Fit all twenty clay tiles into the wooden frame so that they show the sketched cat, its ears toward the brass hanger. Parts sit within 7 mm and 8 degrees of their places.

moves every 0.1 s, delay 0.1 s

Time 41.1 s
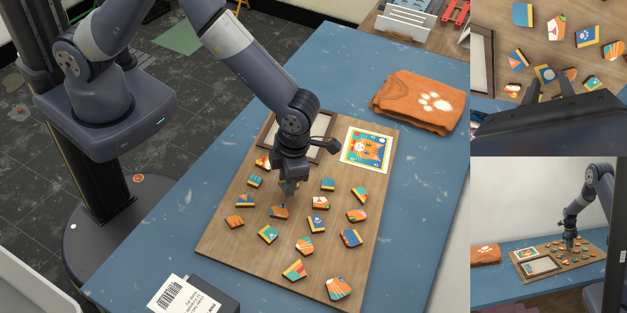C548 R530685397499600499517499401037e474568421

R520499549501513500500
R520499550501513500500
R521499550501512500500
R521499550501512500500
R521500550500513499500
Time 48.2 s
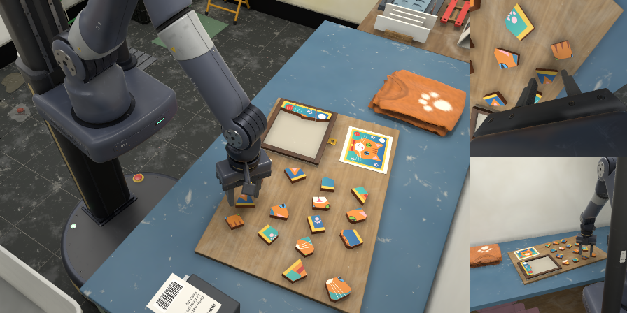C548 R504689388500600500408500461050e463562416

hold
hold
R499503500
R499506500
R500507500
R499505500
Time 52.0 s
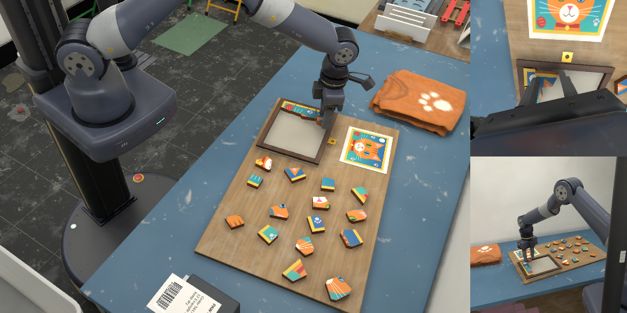C548 R560686451499600500498500400042e490580451

hold
hold
R498499499
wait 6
R499501500
R499502500
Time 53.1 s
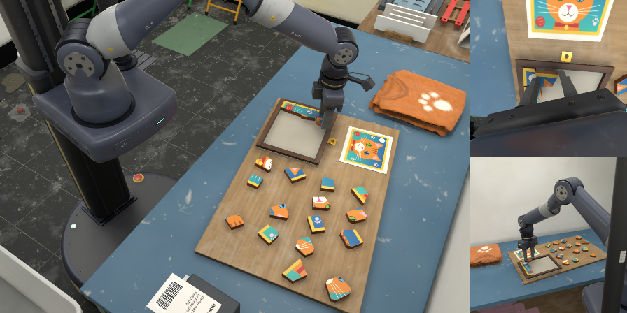C548 R560686451499600500498500400042e490580451

R499504500
R499505500
R500506501
R501504501
hold
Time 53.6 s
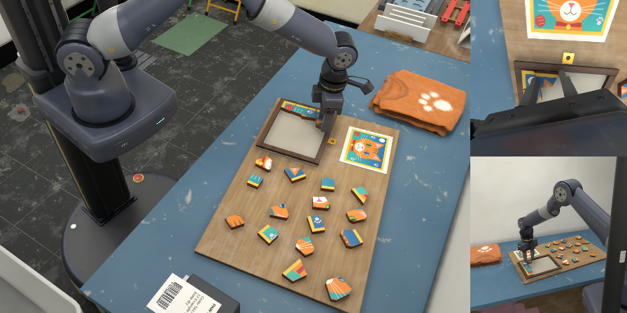C548 R560690451499600500498500400042e491582451

hold
R499499500
hold
R499499500500501500510
R499499500500500500504
hold
R499500500500500500500
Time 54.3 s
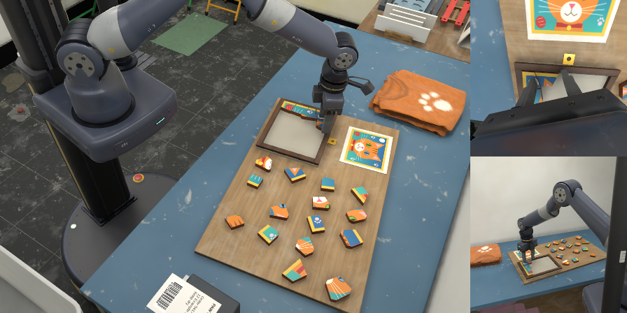C548 R560690451499600500497500400052e491583451

hold
hold
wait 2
R499494500
R499490498500500500503
R499489489500500499500
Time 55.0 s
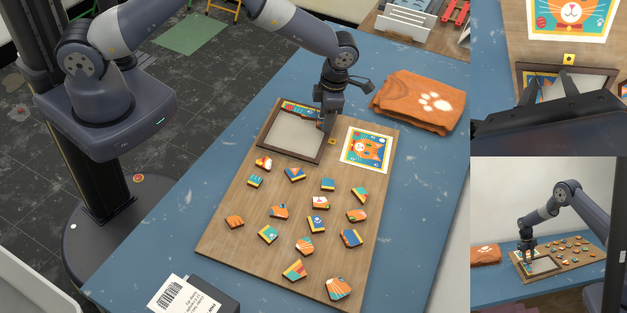C548 R560689451499600500497500400046e491582451

R499492477
R500496464500500499500
R501498455500499498500
R500499450
R500499450499499498500
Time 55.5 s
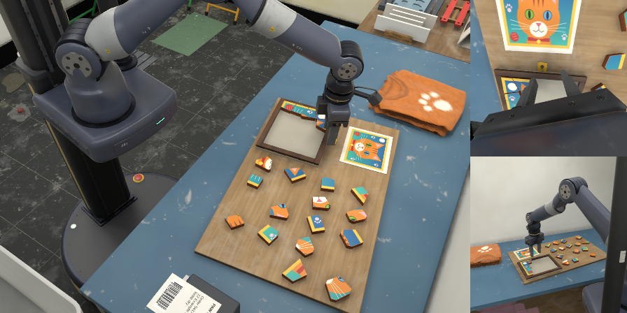C548 R561686437501600500498500400049e490581443

R500499451499499498500
R501499450500499498500
R500499450500500498500
R500499451499500498500
R501499450499499498500
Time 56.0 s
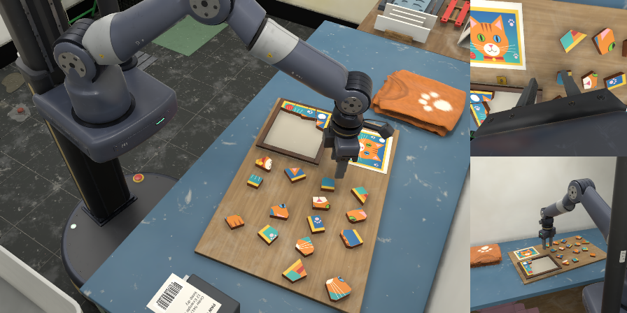C548 R562686410504600500499500400049e489584429

R501499450500499498500
R500499450500499498500
R500498450
R500499450499500498500
R500500453499500498500
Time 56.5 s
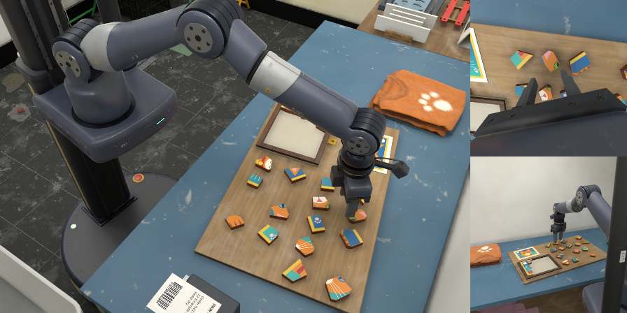C548 R563686380507600500501500400049e489593415

R499505461500499498500
R499509472
R500507486
hold
R499499500
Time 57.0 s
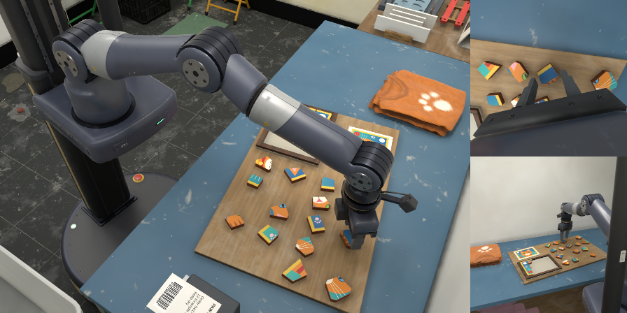C548 R563689364509600500502500400049e488604405

hold
hold
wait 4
R500503501
R500507501
R500508501
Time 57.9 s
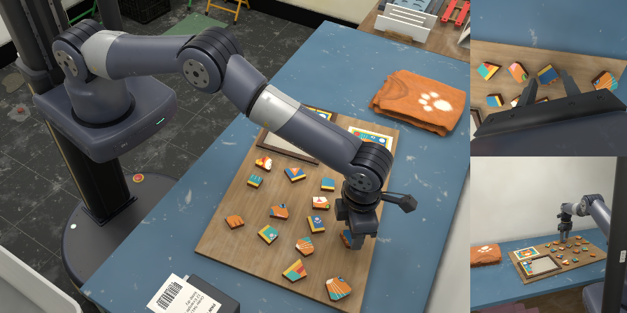C548 R563689364510600500502500400049e489605405

R499505501
hold
R499500500
hold
R499499500500500500489
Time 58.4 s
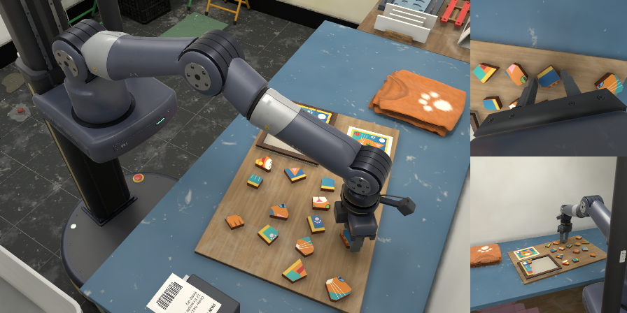C548 R564692365509600500502500400049e489606405

hold
hold
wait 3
R499490500
R498481502500501499500
R497479511500503499500
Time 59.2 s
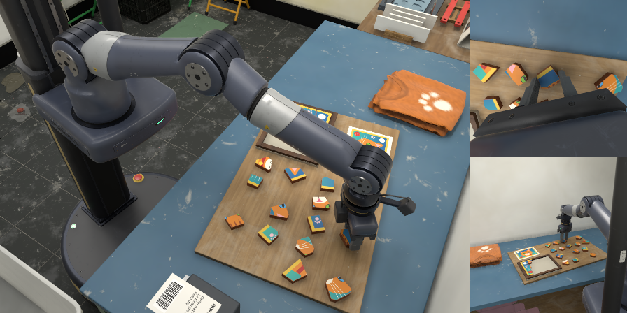C548 R564691365509600500502500400042e489606406

R496484523500506500500
R496490536500510501500
R494496547500513500500
R493499551500513500500
R493499552500514500500
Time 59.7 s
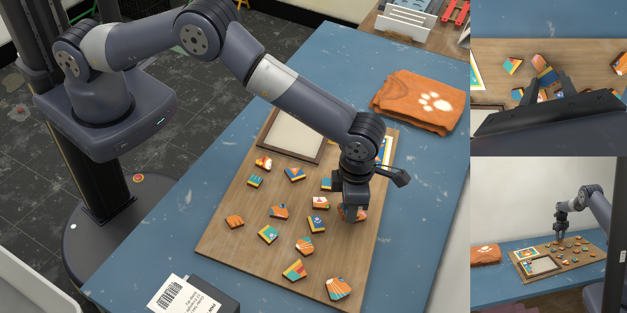C548 R562684377510600498490499401042e487590414

R493499552501514500500
R493498551501514500500
R493499550501514500500
R494499551500514500500
R493499552500513500500
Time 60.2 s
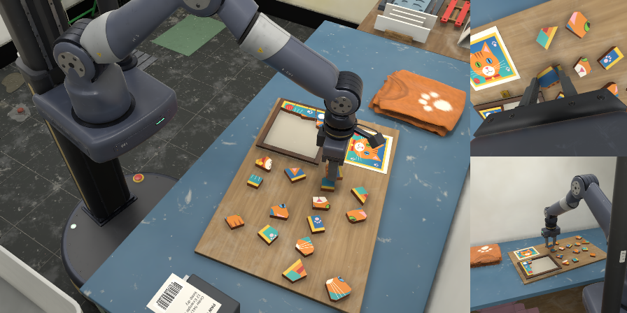C548 R559684405509599496464499407042e486579430

R493499552501513500500
R493499551501514500500
R493499549500514500500
R494502540500511500500
R495506528501507500500
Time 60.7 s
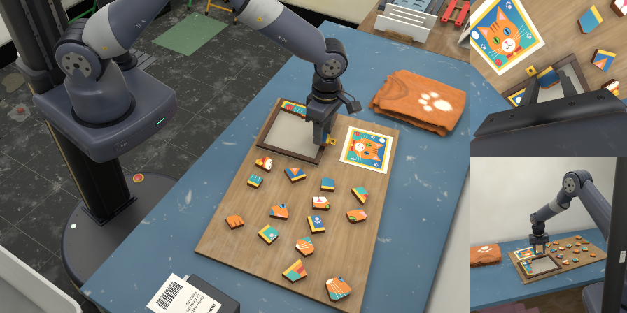C548 R555684436508599493439499421042e485574445

R497505515501504500500
hold
hold
hold
hold
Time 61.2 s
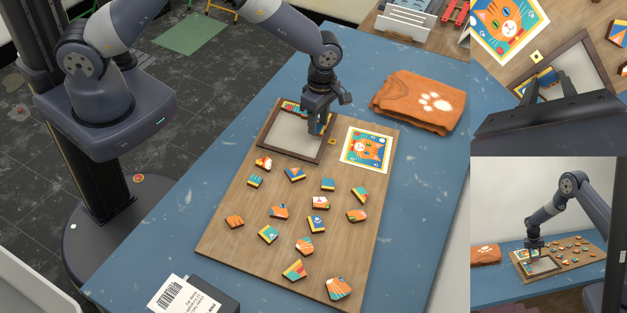C548 R555686444507599493433499426042e485574449

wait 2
R499500499
R499502499
R499504500
R499505500
R500505500
R501503500
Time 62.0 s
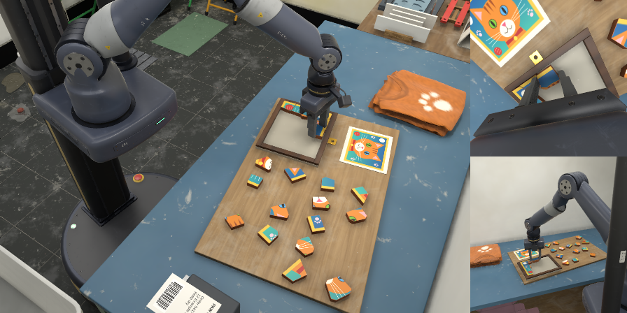C548 R555689444507599493433499426042e486575449

R500501500
hold
hold
R499499500500500500510
R499499500500500500504
hold
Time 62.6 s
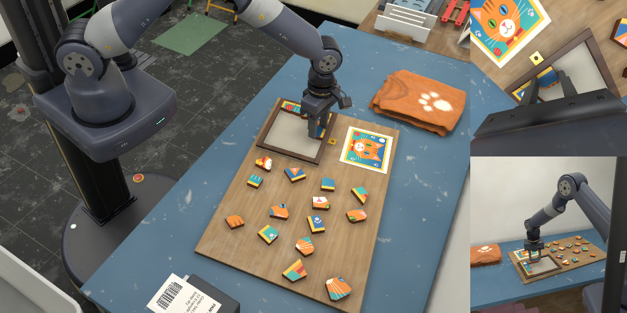C548 R555689444507599493433499426046e487576449

hold
hold
hold
R499495499
R498490498500499500500
R494490491500494500503
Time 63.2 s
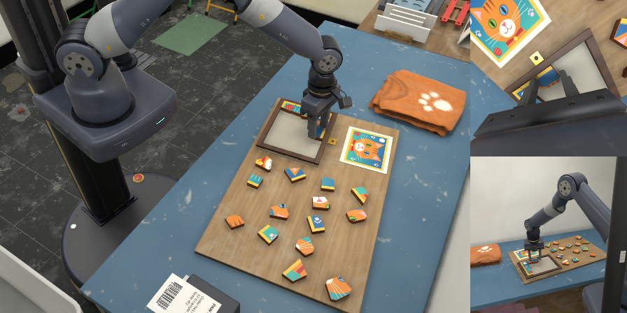C548 R555689444507599493433499426046e486576449

R489494482501488501500
R483497471501482502500
R478499464501476502500
R476499460502473503500
R476499460501474504500
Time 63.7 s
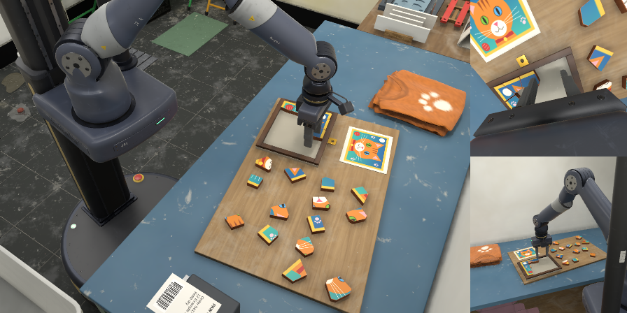C548 R548686432506600496456499410049e482571442

R476499460500474503500
R476500462500474503500
R481505469500479503500
R486509478500485502500
R492507488500492501500
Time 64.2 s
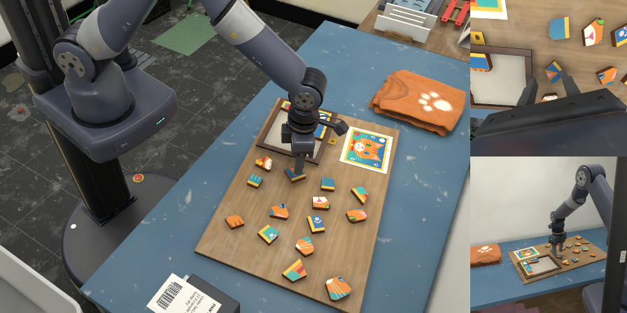C548 R537687412501600500501500400049e478569430

hold
R499499500499500500500
hold
hold
R499503500500499500500
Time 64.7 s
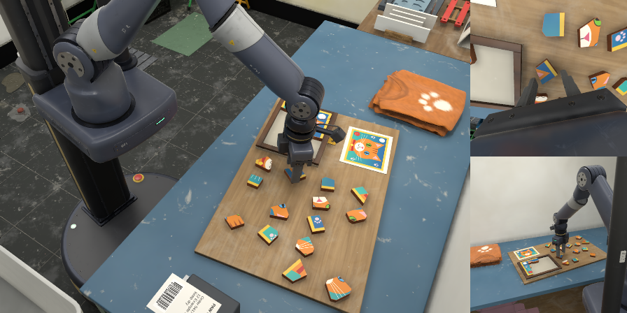C548 R535689409500600499508500400049e479570428

R499507500
R499508500
R499506500
hold
R499500500
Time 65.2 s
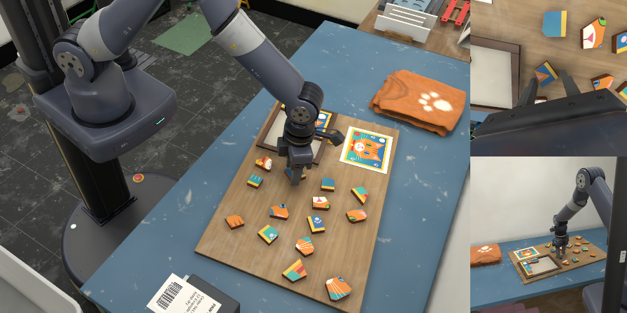C548 R535692409499600499509500400049e480572428

R499499500500500500487
hold
hold
hold
hold
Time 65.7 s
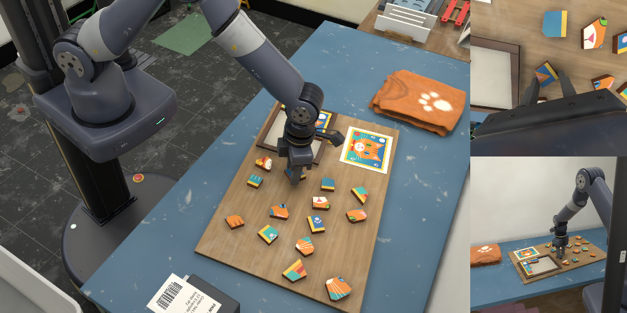C548 R535693409499600499509500400040e480572428

hold
R499490500
R499481501500499500500
R503480508500493500500
R509485516500486500500
R516491526500477500500
R520496533500470500500
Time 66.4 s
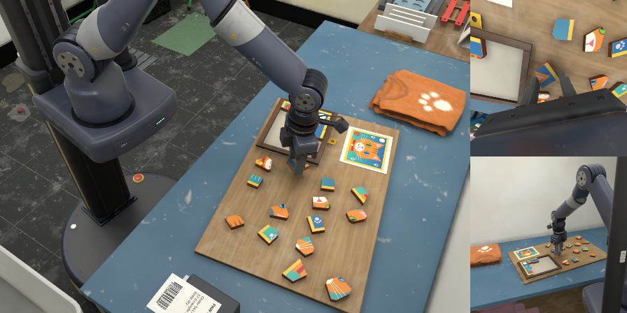C548 R536686411499600499516500401040e478569431

R521499536500468500500
R521500535500469500500
R517503529501474499500
R511506520501481500500
R506504510500490500500
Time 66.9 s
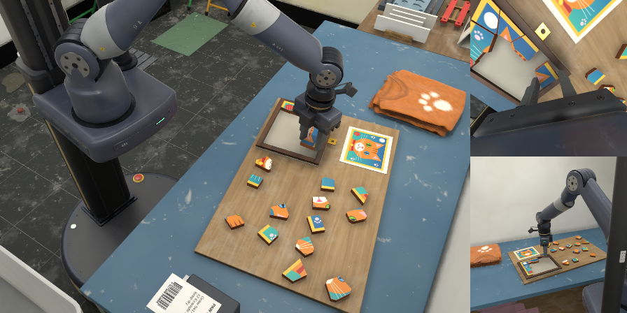C548 R548685430499600499568500427040e484573440

R501501503500497499500
R499499500
hold
hold
hold
hold
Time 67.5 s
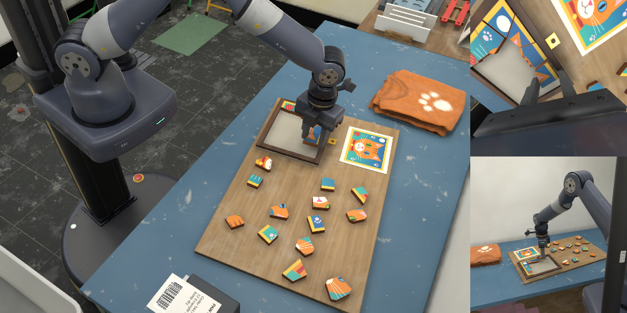C548 R550687433500600500575500433040e485574441

hold
R499500500
R498502500
R498504500
R499505500
R501505500
R501505501
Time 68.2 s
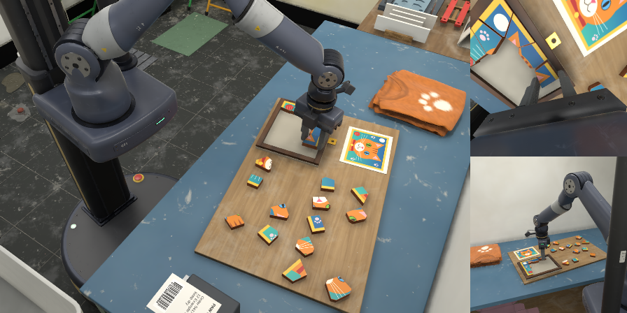C548 R550689433500600500575500433040e486575441

R500504501
hold
hold
R499499500500500500510
R499499500500500500504
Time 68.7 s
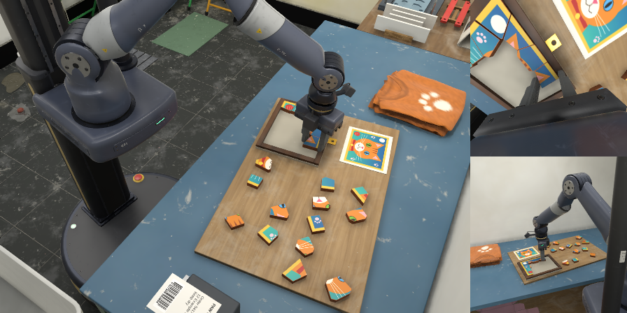C548 R550691433500600500575500433041e487577441

hold
hold
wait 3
R499495500
R499490498500500500504
R498488488500504500500
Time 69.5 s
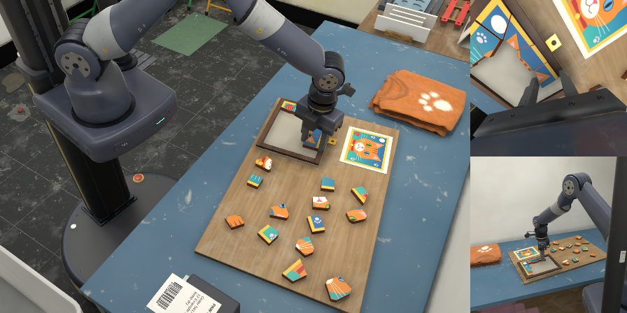C548 R550690433500600500575500433044e487577441

R497490476500508500500
R496494461500513500500
R495497450500516500500
R494499446500517500500
R494499446500518500500
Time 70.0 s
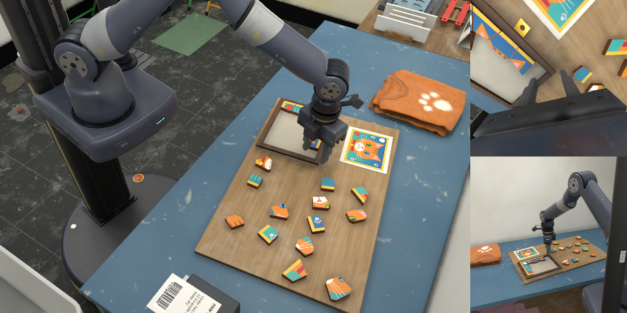C548 R550686420499600500564500423048e484576433

R494500446500518500500
R494499446499518500500
R494499446499518500500
R495500449500517500500
R496505458500514499500
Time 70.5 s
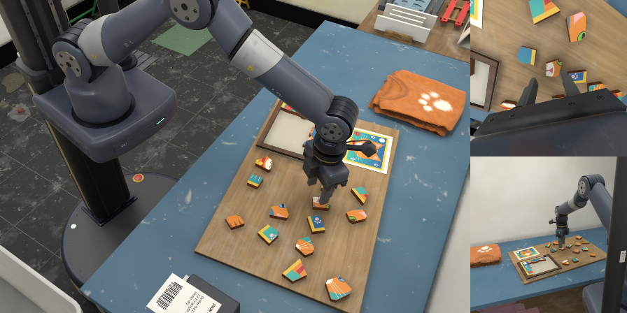C548 R547686390499600500534500406048e483581418

R496509469499510499500
R497507485499505500500
R499502495
hold
hold
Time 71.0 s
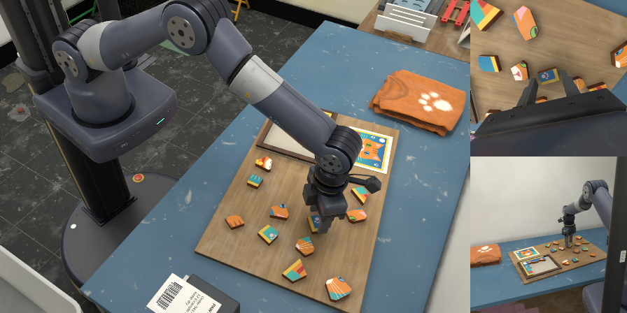C548 R546689374499600500516500401048e483587410

R499503501
R499507501
R499508501
R499506500
hold
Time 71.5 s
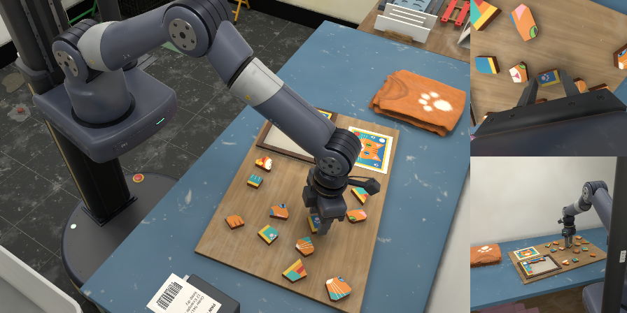C548 R546692374499600499516500401048e484589410

R499500500
R499499500500500500489
hold
hold
hold
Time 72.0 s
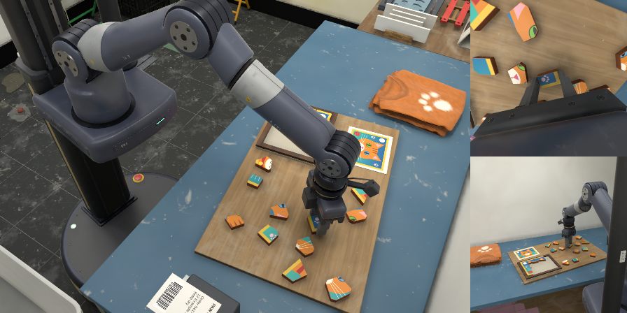C548 R546693374499600499516500401041e484589410

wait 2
R499490500
R499481502500499500500
R499480511500495500500
R499484522500489500500
R500491535500482500500
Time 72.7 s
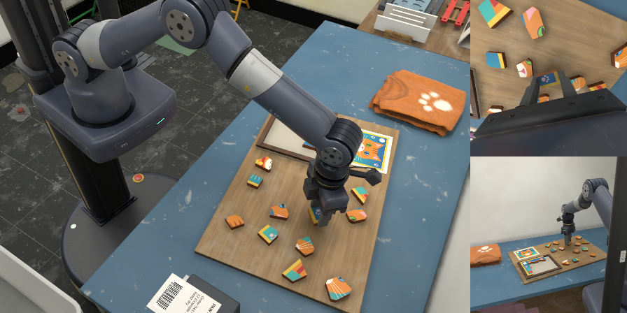C548 R546686377499600499521500402040e483585412

R500496545500476500500
R501499549500474500500
R501499550501474500500
R500499549501474500500
R500499549500474500500
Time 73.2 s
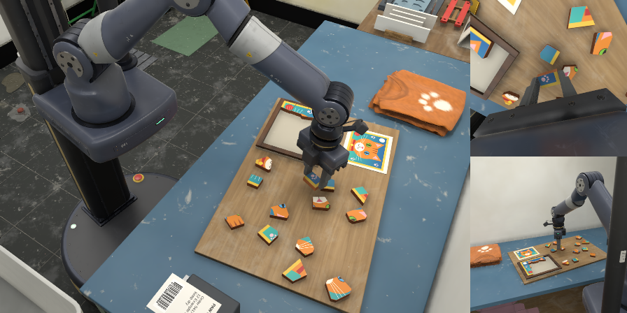C548 R547685402499600499562500422040e483577424

R500499550500474500500
R501499548501475500500
R500503538501480500500
R499506527500486500500
R499504514500492500500
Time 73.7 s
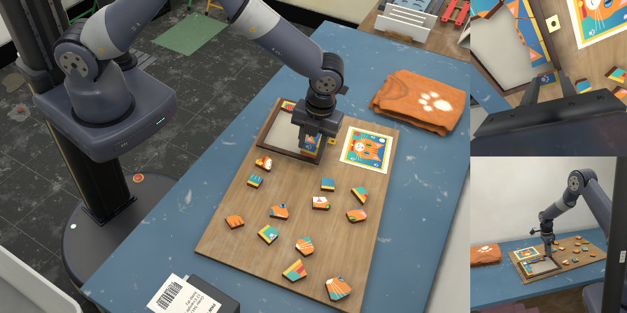C548 R547686426499600499590501456040e483573437

hold
hold
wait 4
R499500500
R498502501
R498504501
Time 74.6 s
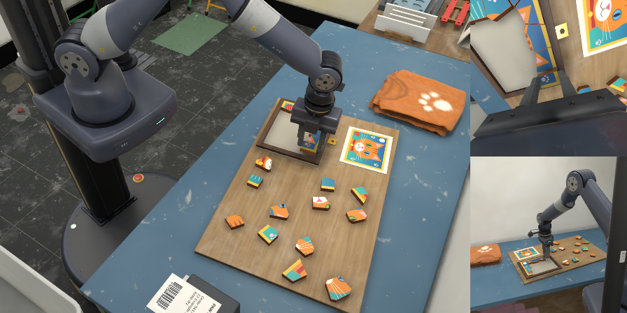C548 R547687428499600499592501460040e484574439

R499506500
R500506499
R500505499500501499500
R500503499
R499501500500500500500
